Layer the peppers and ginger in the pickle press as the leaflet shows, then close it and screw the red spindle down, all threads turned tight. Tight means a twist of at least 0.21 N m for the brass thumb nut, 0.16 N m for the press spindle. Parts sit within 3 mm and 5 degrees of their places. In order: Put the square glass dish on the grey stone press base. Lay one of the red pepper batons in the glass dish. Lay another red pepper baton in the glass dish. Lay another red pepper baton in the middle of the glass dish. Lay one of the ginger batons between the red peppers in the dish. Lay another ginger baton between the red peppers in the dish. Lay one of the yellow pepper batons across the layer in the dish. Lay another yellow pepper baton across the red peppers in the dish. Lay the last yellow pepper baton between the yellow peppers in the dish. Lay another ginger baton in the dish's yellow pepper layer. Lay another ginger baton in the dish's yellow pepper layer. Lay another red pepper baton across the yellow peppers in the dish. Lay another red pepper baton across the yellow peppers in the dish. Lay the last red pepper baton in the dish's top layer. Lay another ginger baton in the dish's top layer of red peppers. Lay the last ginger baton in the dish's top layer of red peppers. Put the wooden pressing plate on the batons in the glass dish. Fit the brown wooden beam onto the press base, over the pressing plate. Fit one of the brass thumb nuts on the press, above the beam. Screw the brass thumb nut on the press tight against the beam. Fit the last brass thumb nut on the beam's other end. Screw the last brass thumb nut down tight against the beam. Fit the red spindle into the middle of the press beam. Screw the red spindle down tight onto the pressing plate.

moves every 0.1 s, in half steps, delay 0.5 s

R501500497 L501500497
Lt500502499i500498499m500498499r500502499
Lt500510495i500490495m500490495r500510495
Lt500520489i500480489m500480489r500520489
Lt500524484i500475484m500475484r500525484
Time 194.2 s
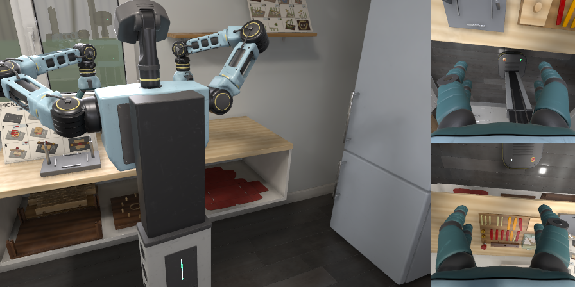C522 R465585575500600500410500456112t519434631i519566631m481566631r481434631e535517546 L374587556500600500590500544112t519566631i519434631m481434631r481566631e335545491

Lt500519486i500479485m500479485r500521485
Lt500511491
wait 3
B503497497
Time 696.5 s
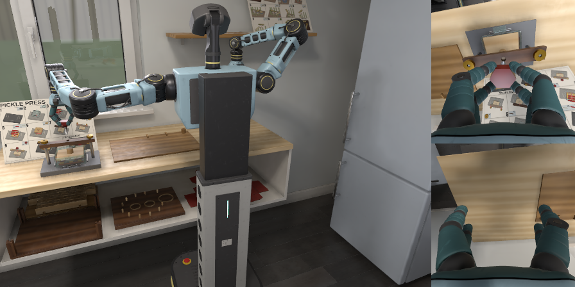C522 R527585658500600500404500471112t519434631i519566631m481566631r481434631e591515617 L331611578500600500402500478018t519516631i519482631m481482631r481518631e381573523

L502512499t499492497i501512496m501511496r501491497
Lt500491497i501513496m501512496r501489497
Lt500489497i501515495m501514495r501487496
Lt500488496i501516494m501516494r501486495
Li501516494m501516494r501486495
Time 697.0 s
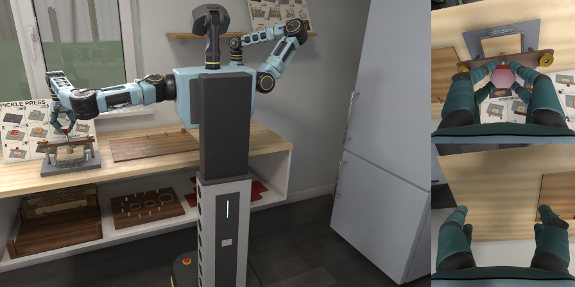C522 R527585658500600500404500471112t519434631i519566631m481566631r481434631e591515617 L331618578501600500402500478018t519516631i519482631m481482631r481518631e381574522

Li501516494m501516494r501486495
Li501516494m501515494r501486495
L501502497
L499494498
L499492503
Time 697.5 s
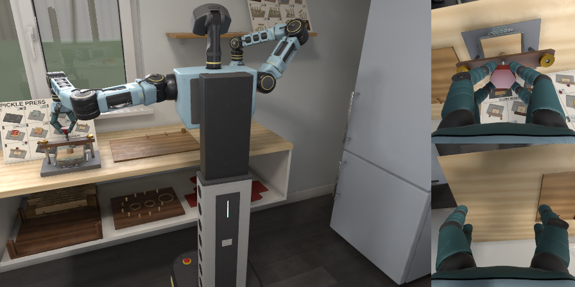C522 R528585658500600500404500471112t519434631i519566631m481566631r481434631e591515617 L331618578500600500402500478018t519516631i519482631m481482630r481518630e381574522

L499490504
Lt499490497i501514495m501513496r501488497
L503492503t499492497i501512496m501511496r501491497
Li501512496m501510496r501491497
Li501512496m501511496r501491497
Li501512496m501511496r501491497
hold
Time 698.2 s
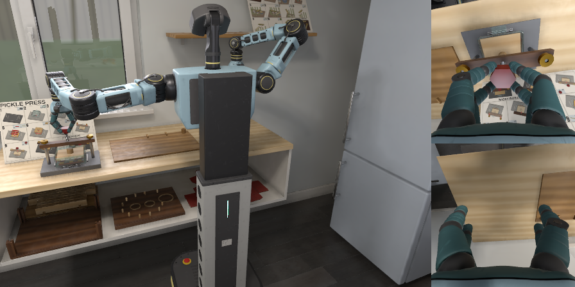C522 R527585658500600500404500471112t519434631i519566631m481566631r481434631e591516617 L330617578501600500402501478018t519516631i519482631m481482630r481518630e381574522

hold
hold
hold
hold
hold
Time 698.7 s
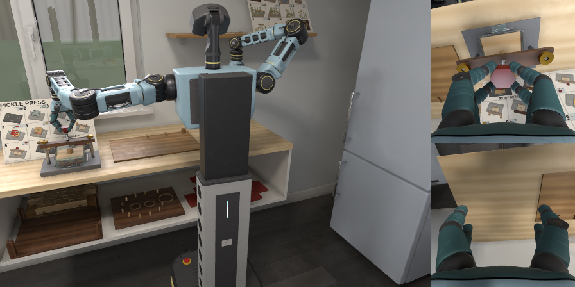C522 R527585658500600500404500471112t519434631i519566631m481566631r481434631e591515617 L330617579501600500402501478018t519517631i519482631m481482630r481518631e381574523

L503500497
L505504496
L505508496
L505510496
L503512497
L502510499
L502506499
hold
L504500499t500490497i501513495m501512496r501489496
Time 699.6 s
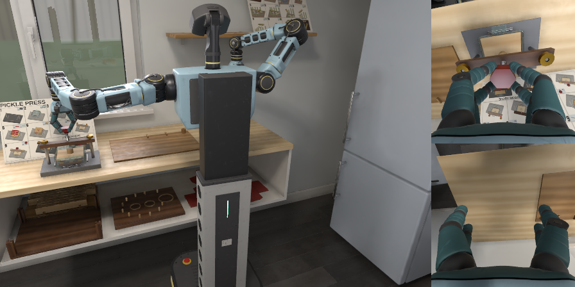C522 R527585658500600500404500471112t519434631i519566631m481566631r481434631e591516617 L330618578500600500402500478018t519517631i519482631m481482630r481518631e381574522

Lt500489496i501515494m501514495r501487495
Lt500488496i501516494m501515495r501485495
Li501516494m501515495r501485495
L504500499500506500500i501516494m501515495r501486495
L504500499500544500500i501516494m501515495r501486495
L504500499500588500500e500502500
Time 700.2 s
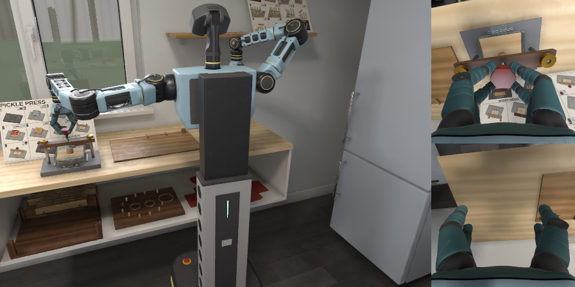C522 R527585658500600500404500471112t519434631i519566631m481566631r481434631e591516617 L330619578500600500402500478018t519517631i519482631m481482630r481518631e381574522

L504500499500626500500
L504502499501646502500
L504502499501652502500e501498497
L504502499501656502500
L504502499498656501500e500500500
L504502499498656501500
L504502499500656500500
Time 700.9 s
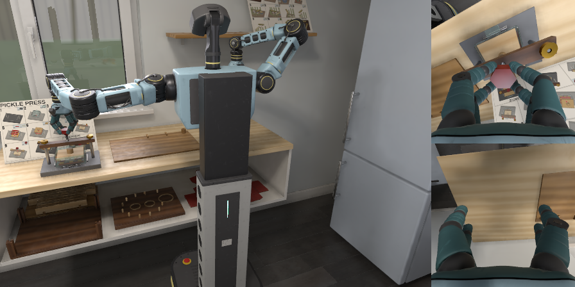C522 R527585658500600500404500471112t519434631i519566631m481566631r481434631e591516617 L330619578501600500402501520018t519517631i519482631m481483630r481518631e381574522

L504502499500656500500t499488496i501516494m501514495r501485495e500500500
L504502499500656500500i501516494m501514495r501485495
L504502499500656500500i501516494m501514495r501485495
L504502499500656500500i501516494m501515495r501485495e500500500
L504502499500656500500i501516494m501515495r501486495
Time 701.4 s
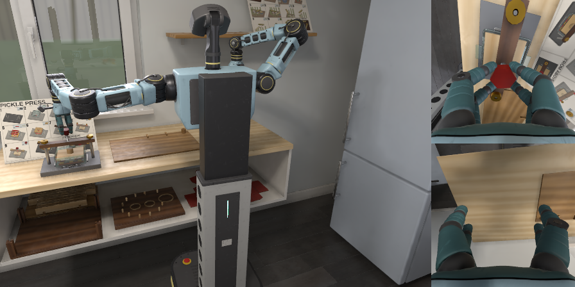C522 R527585658500600500404500471112t519434631i519566631m481566631r481434631e591516617 L330620578500600500464500593018t519517631i519482631m481483630r481518631e381573522

L504502499502656499500i501517494m501515495r501486495
L503502497502658499500i501517493m501515494r501486495e500502500
L503502497502658499500i501517493m501515494r501486495
L503502497500656500500i501517493m501515494r501486495
L504502499500656500500i501517493m501515494r501486495e500500500
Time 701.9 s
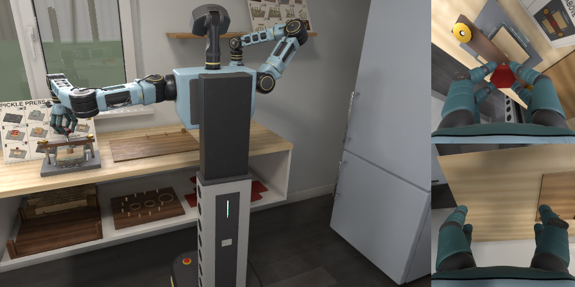C522 R527585658500600500404500471112t519434631i519566631m481566631r481434631e591516617 L330620579500600500559500580018t519516631i519482631m481482631r481518631e381573522

L504502499500648500500i501517494m501515495r501486495
L504502499500612500500i501517493m501515494r501486495
Li501517493m501515494r501486495
L503500497500532500500i501517493m501515494r501486495
Li501517493m501515494r501486495
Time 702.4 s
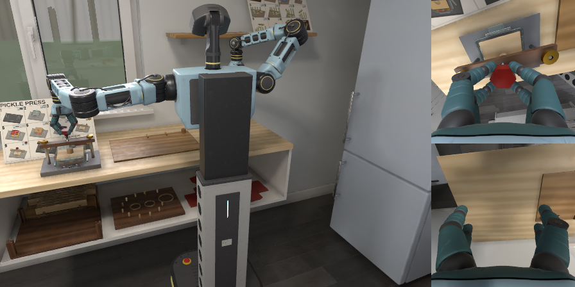C522 R527585658500600500404500471112t519434631i519566631m481566631r481434631e591516617 L330620579500600500600500492018t519516631i519482631m481482630r481518631e381572521

Li501517493m501515494r501486495
Li501517493m501515494r501486495
Li501517493m501515494r501486495
Lt499491497i501513495m501511496r501489496
Lt500497499i500504499m500504499r500496499
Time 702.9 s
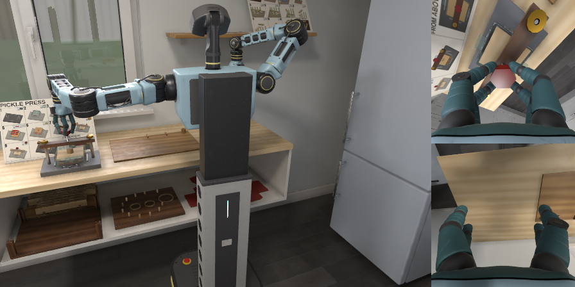C522 R527585658500600500404500471112t519434631i519566631m481566631r481434631e591516617 L330620578500600500579500439018t519516631i519482631m481482630r481518631e381572521

Lt500501500i500499500m500499500r500501500
Lt500503500i500497500m500497500r500503500
Lt500505500i500495500m500495500r500505500
L502500499t500511500i500491500m500491500r500510500
Lm500491500r500507500
Lt500506500i500496500m500496500
Lt500501500r500501500
hold
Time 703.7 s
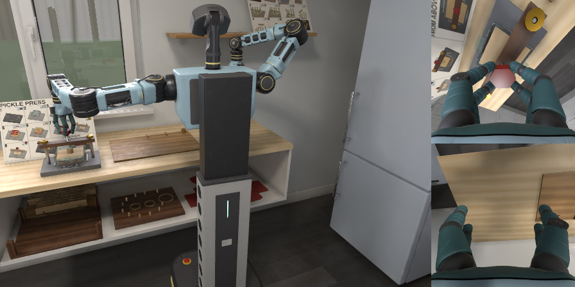C522 R527585658500600500404500471112t519434631i519566631m481566631r481434631e591516617 L330620578500600500578500438024t519519631i519479631m481479631r481520631e381572521

L504498499500492500500
L504498499500454500500
L504498499500410500500e499504503
L501498497500374500500
L501498497500354500500
L501498497501348502500e499506503
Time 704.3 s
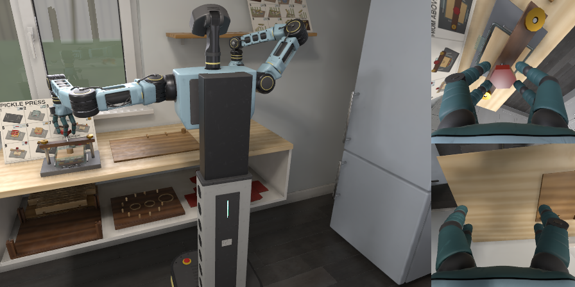C522 R527585658500600500404500471112t519434631i519566631m481566631r481434631e591516617 L330621578500600500578500438039t519527631i519472631m481472631r481527631e381572521

L504498499501344502500
L504498499501344502500
L504498499501344502500e500504500
L504498499500344500500
L504498499500344500500
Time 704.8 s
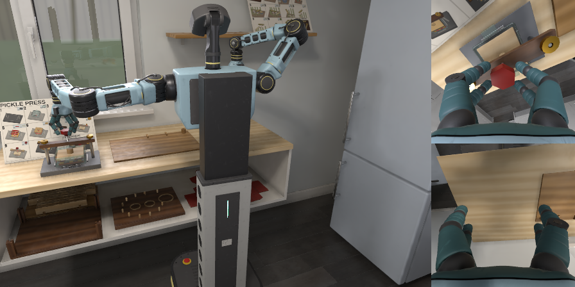C522 R527585658500600500404500471112t519434631i519566631m481566631r481434631e591516617 L330621578500600500600500506039t519527631i519472631m481473631r481527631e381572522

L502498499500344500500e502506499
L502498499501344502500
L502498499501344502500
L504498499500344500500e499504503
L503498497500344500500
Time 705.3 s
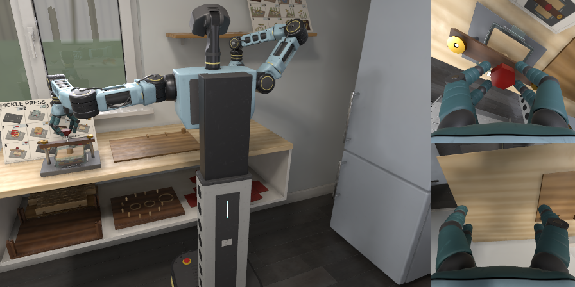C522 R527585658500600500404500471112t519434631i519566631m481566631r481434631e591516617 L330621578500600500547500588039t519527631i519472631m481473631r481527631e381573521

L503498497500342500500
L503498497500342500500e499506503
L504498499500342500500
L502498499500344500500
L502498499500344500500e499504503
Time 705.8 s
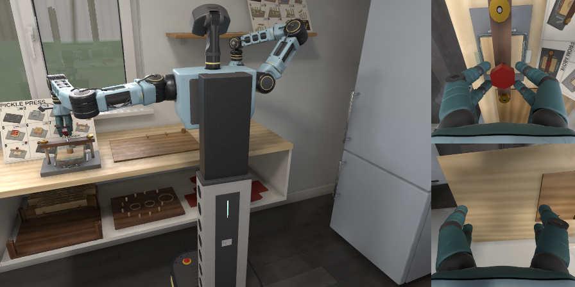C522 R527585658500600500404500471112t519434631i519566631m481566631r481434631e591516617 L330621579500600500459500591039t519527631i519472631m481473631r481527631e381573521

L502498499500344500500
L504498499500344500500e499506503
L504498499500344500500
L504498499500344500500e499504503
L504498499500344500500
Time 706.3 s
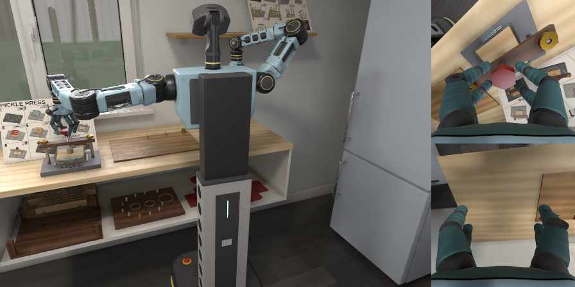C522 R527585658500600500404500471112t519434631i519566631m481566631r481434631e591516617 L330621578500600500400500502039t519527631i519472631m481473631r481527631e381574522

L504498499500344500500e499504503
L503498497500344500500
L501498497500350500500t500495500i500505500m500504500r500496500e502508499
L501498497500388500500
Lt500495500i500505500m500504500r500496500
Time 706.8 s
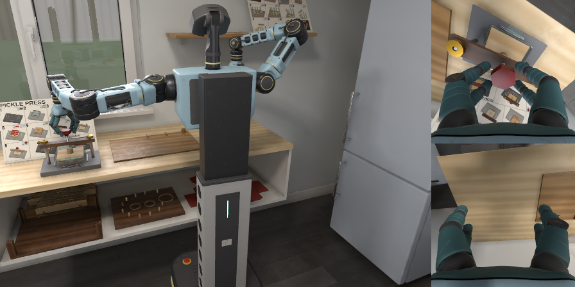C522 R527585658500600500404500471112t519434631i519566631m481566631r481434631e591516617 L330621578500600500438500422039t519527631i519472631m481473631r481527631e381574522

Lt500495500i500505500m500504500r500496500
Lt500495500i500505500m500504500r500496500
Lt500495500i500505500m500504500r500496500
Lt500501500i500505500m500499500r500496500
Li500505500m500499500r500496500
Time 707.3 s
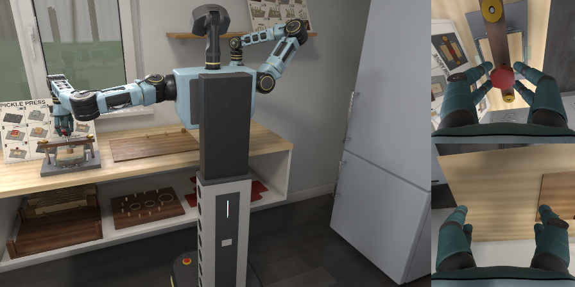C522 R527585658500600500404500471112t519434631i519566631m481566631r481434631e591516617 L330621578500600500528500404030t519523631i519476631m481476631r481524631e381575522

Lt500498500i500501500m500501500r500499500
Lt500493498i500507497m500508498r500494498
Lt500489497i500513495m500515496r500488496
Lt499488495i500517493m500518494r500484494
L504498499500506500500t499490496
L504496499500544500500
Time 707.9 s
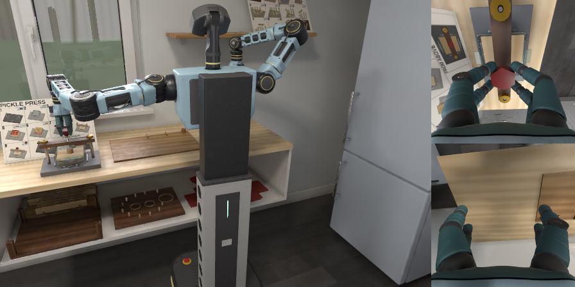C522 R527585658500600500404500471112t519434631i519566631m481566631r481434631e591516617 L330621578500600500532500405022t519521631i519482632m481477631r481520631e381575522

L504496499500588500500i500514494m500514495
L504498499502626499500e500498500
L504498499502646499500
L504498499500654500500
L504498499500656500500e500500500
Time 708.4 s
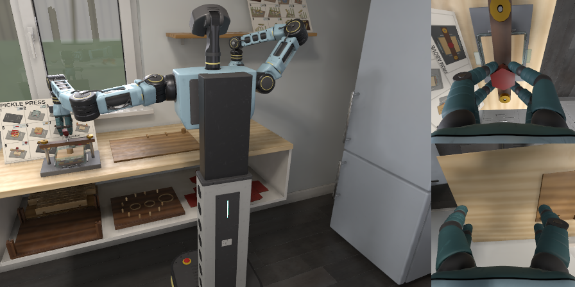C522 R527585658500600500404500471112t519434631i519566631m481566631r481434631e591516617 L330621578500600500528500404015t519516630i519484630m481481630r481517630e381575522

L504498499500658500500
L502498499500658500500
L504498499500658500500e500498500
L504498499500656500500
L504498499500656500500
